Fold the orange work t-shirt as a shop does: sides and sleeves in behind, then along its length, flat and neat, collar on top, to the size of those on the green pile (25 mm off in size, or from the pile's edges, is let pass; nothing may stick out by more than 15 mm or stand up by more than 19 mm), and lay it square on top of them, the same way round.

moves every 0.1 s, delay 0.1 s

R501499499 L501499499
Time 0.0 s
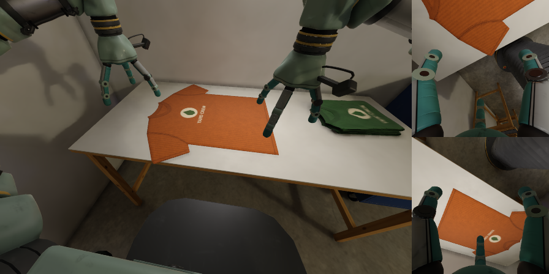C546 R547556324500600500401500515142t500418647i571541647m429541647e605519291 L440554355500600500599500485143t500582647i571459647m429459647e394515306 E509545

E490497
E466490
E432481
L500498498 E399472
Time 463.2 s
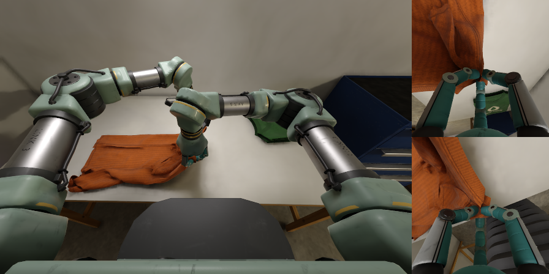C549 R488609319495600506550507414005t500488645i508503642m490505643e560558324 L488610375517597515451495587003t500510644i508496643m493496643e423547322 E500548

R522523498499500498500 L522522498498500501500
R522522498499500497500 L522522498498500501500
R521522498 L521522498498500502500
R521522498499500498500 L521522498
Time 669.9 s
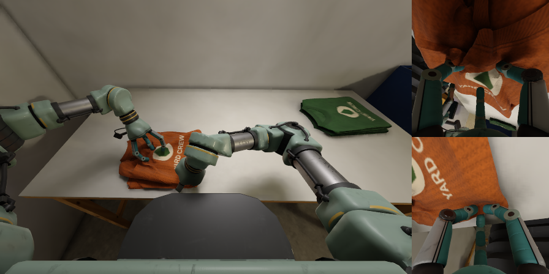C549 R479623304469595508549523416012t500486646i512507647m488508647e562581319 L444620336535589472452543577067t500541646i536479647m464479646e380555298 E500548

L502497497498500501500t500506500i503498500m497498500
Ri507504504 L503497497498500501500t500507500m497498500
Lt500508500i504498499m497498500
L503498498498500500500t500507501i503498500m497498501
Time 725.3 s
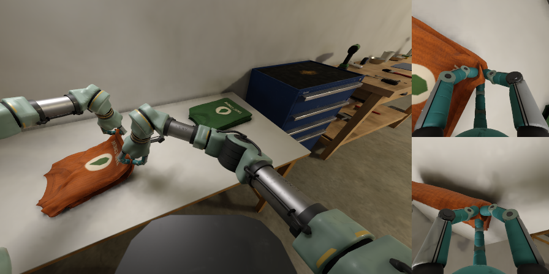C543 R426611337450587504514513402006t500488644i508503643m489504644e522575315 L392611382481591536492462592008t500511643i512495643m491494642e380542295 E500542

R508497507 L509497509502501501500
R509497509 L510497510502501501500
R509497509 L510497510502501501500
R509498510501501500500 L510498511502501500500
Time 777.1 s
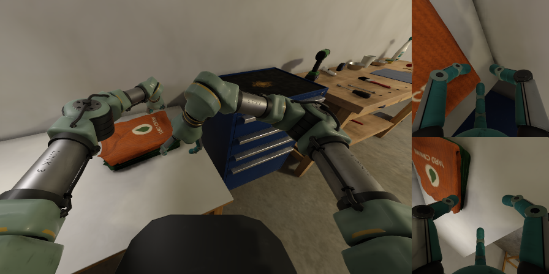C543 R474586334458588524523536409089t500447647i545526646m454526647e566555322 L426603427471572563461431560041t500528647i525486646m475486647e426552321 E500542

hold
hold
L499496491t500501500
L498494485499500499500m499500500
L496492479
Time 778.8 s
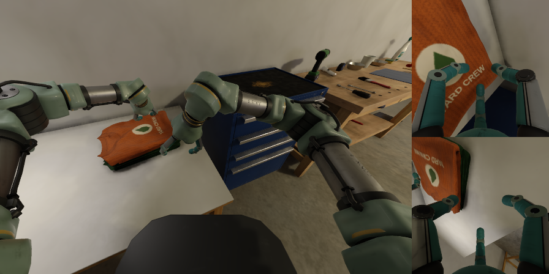C543 R474586334458588524523536409089t500447647i545526646m454526647e566555322 L421597401473576560459435564048t500532647i527484647m473484647e398537309 E500542

L497496466i501499500m499499500
L497496465498500499500
L497497464497500499500t500501500i501499500m499500500
L497497463
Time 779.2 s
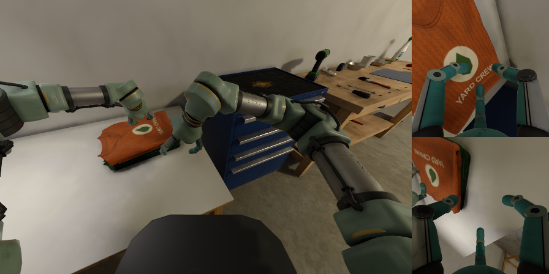C543 R474586334458588524523536409089t500447647i545526646m454526647e566555322 L420596390473577558458437565051t500533647i528483647m471483647e391535303 E500542

L497499462497500500500t500501500i502499500m499499500
L498499461497499500500i501500500m499499500e485494485
L499500458497499500500t500501500i501500500m498499500e486493485
L499501456497499500500i501500500e486494484
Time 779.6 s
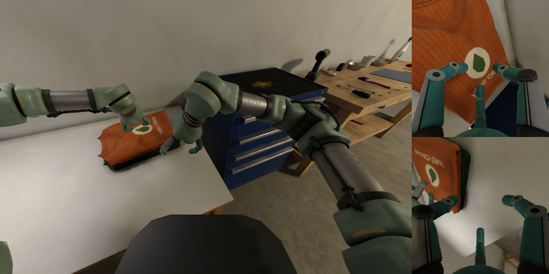C543 R474586334458588524523536409089t500447647i545526646m454526647e566555322 L419596378474579555458439567053t500534647i530482647m470483647e384533298 E500542

L499502455497499500500m499500500e486496484
L500503455
L500504456497499501500
L500504458497499501500
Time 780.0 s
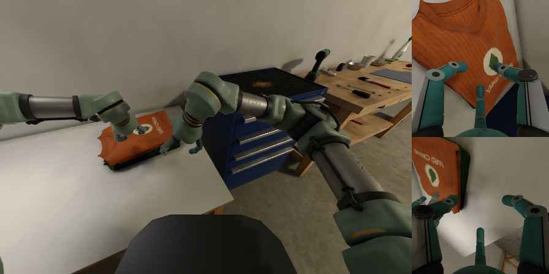C543 R475586334458588524523536409089t500447647i545526646m454526647e566555322 L418597364473581553457441568055t500535647i531482647m469482647e379531292 E500542

L501505461497500501500
L501506464497500500500
L501507469497500500500
L501507474497499500500
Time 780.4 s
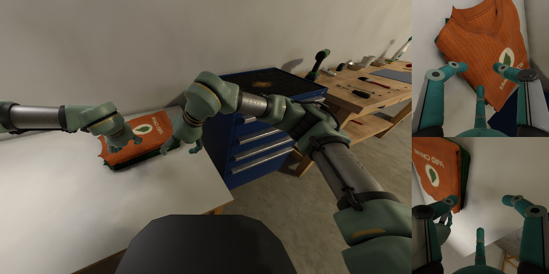C543 R475586335458588524523536409089t500447647i545526646m454526647e566555322 L418599351473582550457443570055t500535647i531482647m469482647e375531287 E500542

L501507479
L502508484498499501500
L502509489
L502513493
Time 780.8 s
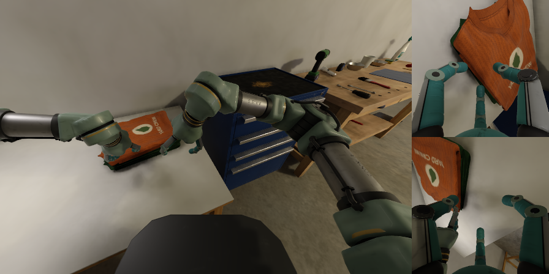C543 R475586335458588524523536409089t500447647i545526646m454526647e566555322 L418602343472583548457445571055t500535647i531482647m469482647e374532286 E500542

L502516496499500500500e504507507
L502521497e502510507
L502523498e503511508
L502524498
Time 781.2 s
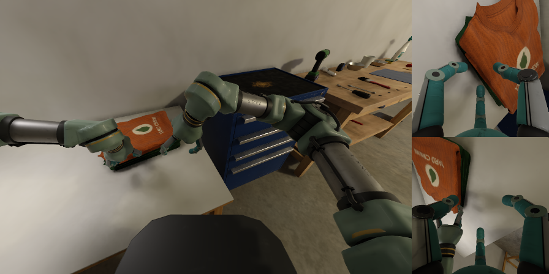C543 R475586335458588524523536409089t500447647i545526646m454526647e566555322 L418608342472584547457445572055t500535647i531482647m469482647e374534287 E500542

L501522498
L501515499
hold
hold
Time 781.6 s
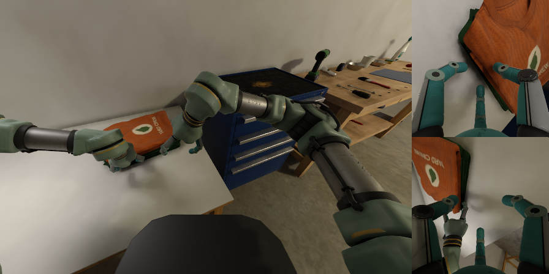C543 R475586335458588524523536409089t500447647i545526646m454526647e566555322 L418615342472584547457445572055t500535647i531482647m469482647e375538289 E500542

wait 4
L501499500
hold
hold
hold
L497498499
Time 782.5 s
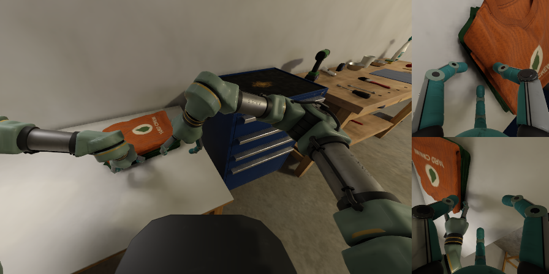C543 R475586335458588524523536409089t500447647i545526646m454526647e566555322 L418616342472584547457445572055t500535647i531482647m469482647e375539290 E500542

L494498498
L491497498
L491497498
L491497498
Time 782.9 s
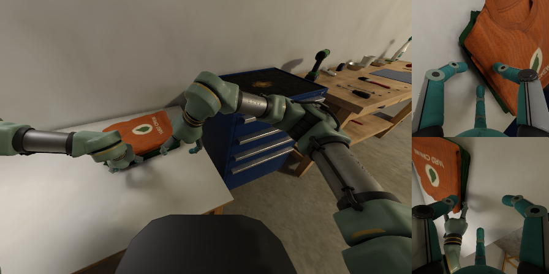C543 R475586335458588524523536409089t500447647i545526646m454526647e566555322 L416616342472584547457445572055t500535647i531482647m469482647e374539288 E500542

L491498498
L491498498
L491498498
L493498499
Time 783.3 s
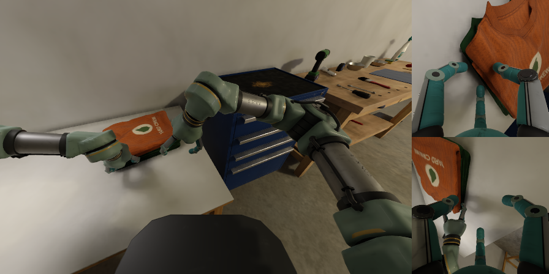C543 R475586335458588524523536409089t500447647i545526646m454526647e566555322 L413616341472584547457445572055t500535647i531482647m469482647e372540285 E500542

L495498501
L497498503
L498498504
L498498503
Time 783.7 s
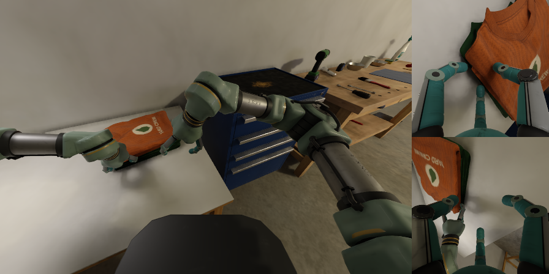C543 R475586335458588524523536409089t500447647i545526646m454526647e566555322 L411616342472584547457445572055t500535647i531482647m469482647e370540283 E500542

L498499503
L498499503
L498499503
L498498503
